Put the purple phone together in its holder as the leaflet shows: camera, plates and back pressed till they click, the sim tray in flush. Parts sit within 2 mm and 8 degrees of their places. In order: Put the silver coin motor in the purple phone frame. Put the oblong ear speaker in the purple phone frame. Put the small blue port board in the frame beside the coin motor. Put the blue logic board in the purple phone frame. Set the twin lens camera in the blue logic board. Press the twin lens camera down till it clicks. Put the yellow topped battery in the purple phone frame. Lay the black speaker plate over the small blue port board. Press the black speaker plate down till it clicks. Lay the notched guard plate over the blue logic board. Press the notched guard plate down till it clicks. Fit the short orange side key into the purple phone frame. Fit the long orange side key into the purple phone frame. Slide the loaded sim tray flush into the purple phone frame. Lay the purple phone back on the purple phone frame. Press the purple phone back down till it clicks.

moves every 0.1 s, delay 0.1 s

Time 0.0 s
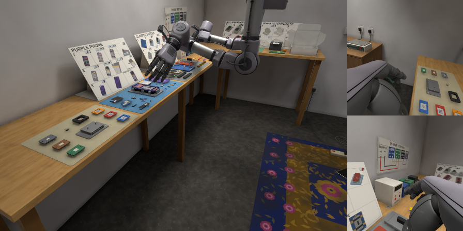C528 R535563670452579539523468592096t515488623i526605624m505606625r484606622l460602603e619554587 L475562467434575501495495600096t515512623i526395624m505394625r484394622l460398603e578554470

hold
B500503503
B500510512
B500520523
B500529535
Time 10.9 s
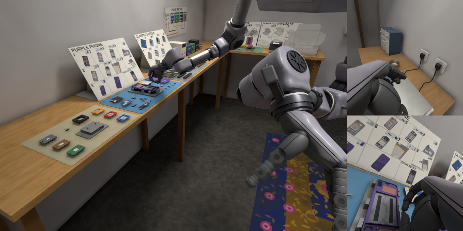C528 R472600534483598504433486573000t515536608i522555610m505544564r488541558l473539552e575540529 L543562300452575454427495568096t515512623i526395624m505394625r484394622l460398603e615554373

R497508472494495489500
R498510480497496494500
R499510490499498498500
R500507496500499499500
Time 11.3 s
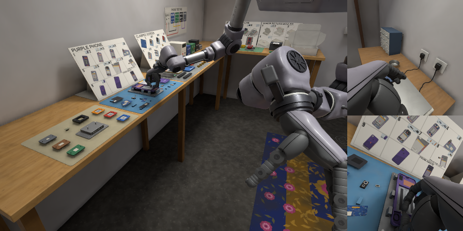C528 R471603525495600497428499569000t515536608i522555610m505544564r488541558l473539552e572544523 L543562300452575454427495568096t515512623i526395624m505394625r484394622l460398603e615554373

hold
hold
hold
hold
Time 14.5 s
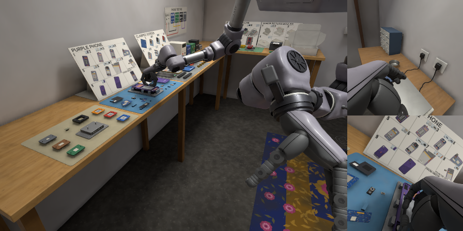C528 R465600523490599501418491556002t515534608i522559610m505543574r489540566l473538559e571543524 L543562300452575454427495568096t515512623i526395624m505394625r484394622l460398603e615554373

R473498498506485503500
R472502497504485498500
R473506498502486493500
R477510499501487490500
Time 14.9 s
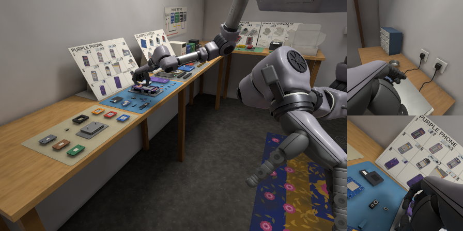C528 R452600523490599506407489534002t515534608i522559610m505543574r489540566l473538559e561544521 L543562300452575454427495568096t515512623i526395624m505394625r484394622l460398603e615554373

R483515499500488488500
R487519499499488488500
R493517499500490492500
R497514499501493497500
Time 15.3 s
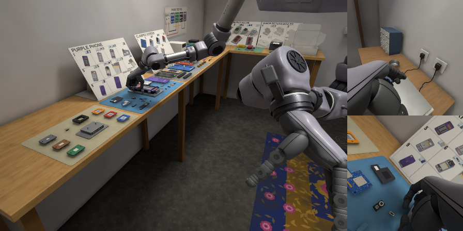C528 R447607523505600505402504517002t515534608i522559610m505543574r489540566l473538559e549543517 L543562300452575454427495568096t515512623i526395624m505394625r484394622l460398603e615554373

R500509499
R500502500500499500500
hold
hold
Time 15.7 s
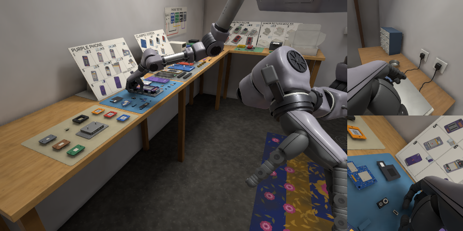C528 R447609522505600505401504514002t515534608i522559610m505543574r489540566l473538559e548543516 L543562300452575454427495568096t515512623i526395624m505394625r484394622l460398603e615554373

R499503497500499500500
R498506495500498500500
R499508495500498500500
R500508498
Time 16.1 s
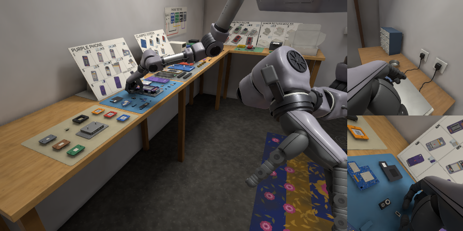C528 R446611521505600506401504512002t515534608i522559610m505543574r489540566l473538559e548544515 L543562300452575454427495568096t515512623i526395624m505394625r484394622l460398603e615554373

R500505499
R500503500
R500502500
hold
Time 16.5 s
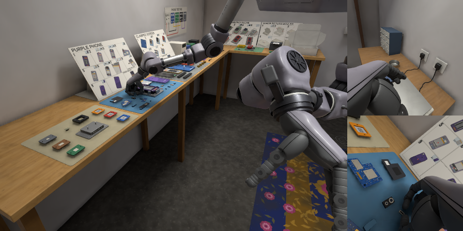C528 R446613521505600506401504512002t515534608i522559610m505543574r489540566l473538559e547544514 L543562300452575454427495568096t515512623i526395624m505394625r484394622l460398603e615554373

hold
Rt500501500i500498500
Rt500505500i499495500
hold
Ri499495500
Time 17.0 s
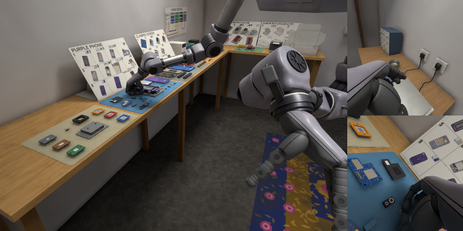C528 R446613521505600506401504512000t515537608i522555610m505543574r489540566l473538559e547544513 L543562300452575454427495568096t515512623i526395624m505394625r484394622l460398603e615554373

Rt500503501i499495500
Rt500503500
Rt501500499i500499499
Rt501503497i500497497m500500498r500500498l500500498
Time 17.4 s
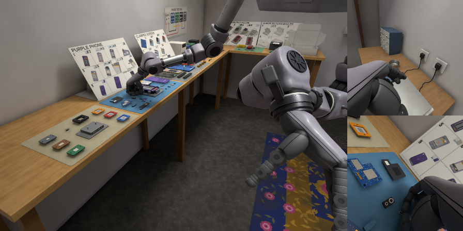C528 R446613521505600506401504512000t515538609i521552611m505543574r489540566l473538559e547544513 L543562300452575454427495568096t515512623i526395624m505394625r484394622l460398603e615554373

Rm500500497r500500497
Rt501504498i500496498m500500497l500500497
Rm500500497r500500497
Rm500500497r500500497l500500498
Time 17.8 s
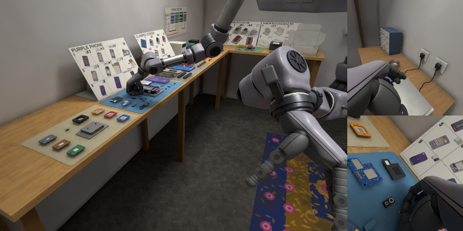C528 R446613521505600506401504512000t515538608i521552610m505543571r489540563l473538557e547544513 L543562300452575454427495568096t515512623i526395624m505394625r484394622l460398603e615554373

Rm500500497l500501498
hold
R500498500m500501498r500501499l500501498
R500496500
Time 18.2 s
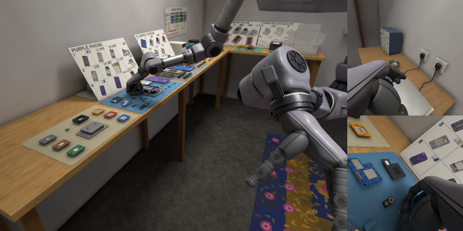C528 R446613521505600506401504512000t515538608i521552610m505544568r489540560l473538555e547544513 L543562300452575454427495568096t515512623i526395624m505394625r484394622l460398603e615554373

R500489501500503501500
R500481503500506504500
R501477507500508508500
R501478513500511512500
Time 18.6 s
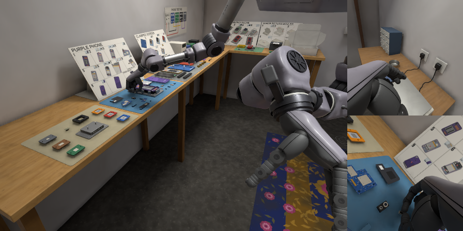C528 R446607522501600506402500518000t515538608i521552610m505545567r488541559l473539553e549544515 L543562300452575454427495568096t515512623i526395624m505394625r484394622l460398603e615554373

R499482521499513512500
R497487528498514510500
R496493532497514504500
R495500534495515499500
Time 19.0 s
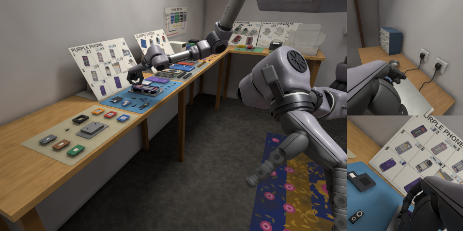C528 R445600533487599505409487539000t515538608i521552610m505545567r488541559l473539553e554541524 L543562300452575455427495568096t515512623i526395624m505394625r484394622l460398603e615554373

R494505532493514494500
R495508528493512492500
R497510519495509494500
R498511510497507497500
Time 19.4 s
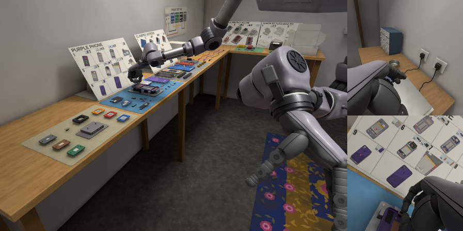C528 R443603544495600497416498554000t515538608i521552610m505545567r488541559l473539553e548538526 L543562300452575455427495568096t515512623i526395624m505394625r484394622l460398603e615554373

R500508504
R500502501
hold
hold
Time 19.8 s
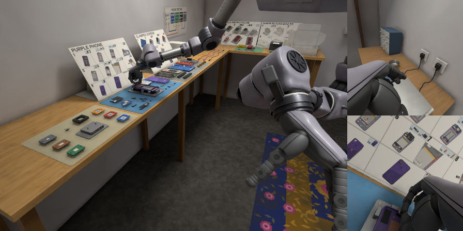C528 R443605546497600495419500558000t515538608i521552610m505545567r488541559l473539553e544538524 L543562300452575454427495568096t515512623i526395624m505394625r484394622l460398603e615554373

R500501499
R500502499
R499503500
R499503500t500503499i500497499
Rt500501500i500499500
